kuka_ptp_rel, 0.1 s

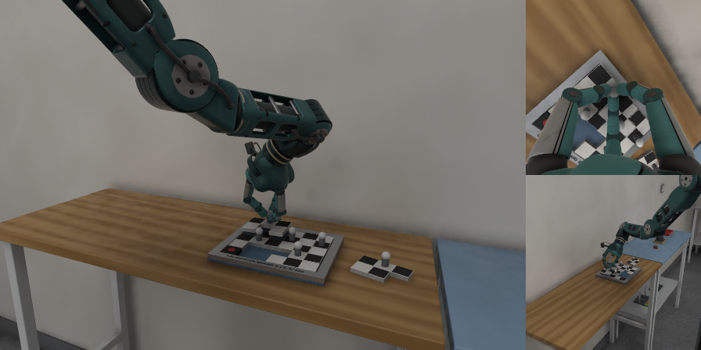R joints 53 34 47 42 -101 31, 468 -311 61, 42 -1 -91, -2 -100 0, 9, tips 0 -12 151, 12 7 151, -11 6 152. Torso joints 769. Camera -274 -293 328, 97 0 -24, 0 -100 1

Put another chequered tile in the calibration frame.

PTP_REL {A1 0.10, A2 0.61, A3 -1.35, A4 0.17, A5 0.12, A6 -0.32}
GRIP(0.0)
